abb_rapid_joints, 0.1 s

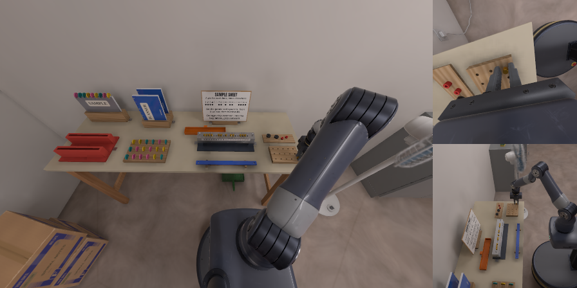R joints 38 52 79 0 50 -128, 456 -312 42, 0 0 -100, -100 1 0, 18. Torso joints 505. Base. Head 0 52. Camera 16 152 723, 62 0 -79, 0 -100 0
MoveAbsJ [38.2,51.9,78.7,-0.1,49.5,-127.6], vmax, fine, tool0;
g_MoveTo 18.4;
Set_torso [504.7];
Set_base [0.0,0.0,0.0];
Set_head [-0.1,52.0];

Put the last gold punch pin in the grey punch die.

MoveAbsJ [38.2,51.9,78.6,-0.1,49.7,-127.5], vmax, fine, tool0;
g_MoveTo 2.0;
Set_head [-0.2,52.0];
